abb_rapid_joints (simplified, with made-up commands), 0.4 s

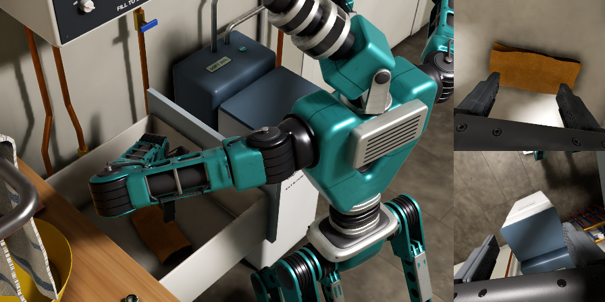R joints 103 52 -84 117 -75 101 -113, 380 -195 1018, 0 0 -100, 0 100 0, 94. L joints 70 70 -103 112 71 -64 138, 356 328 731, 0 -1 -100, -100 -2 0, 84. Torso joints 151. Camera -669 788 2041, 59 -38 -71, -54 -84 0
T_ROB_R: MoveAbsJ [102.8,51.7,-83.8,116.6,-75.4,100.8,-113.3], v10, fine, tool0;
T_ROB_R: g_MoveTo 94.0;
T_ROB_L: MoveAbsJ [70.4,70.3,-102.9,111.5,70.9,-63.6,137.7], v10, fine, tool0;
T_ROB_L: g_MoveTo 83.8;
Set_torso [151.1];

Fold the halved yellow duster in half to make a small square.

T_ROB_L: MoveAbsJ [69.7,70.9,-103.0,112.2,69.9,-63.0,139.0], v10, fine, tool0;
T_ROB_L: g_MoveTo 80.8;
